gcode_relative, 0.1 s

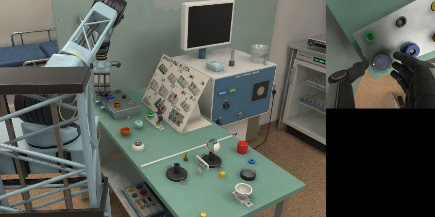R 896 -37 86, 0 0 -100, -100 0 0, 64, tips 0 -44 176, 30 42 178, 0 43 178, -30 42 178. Base. Camera -779 -287 790, 89 -4 -45, -5 -100 0

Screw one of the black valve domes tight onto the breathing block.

G91 G1 X0.0 Y0.0 Z0.0 A0.0 B0.0 C0.0 S59.6
M100 (thumb) 0.0 4.3 0.0
M100 (index) 0.0 -3.6 0.1
M100 (middle) 0.0 -3.2 0.1
M100 (ring) 0.0 -3.5 0.0
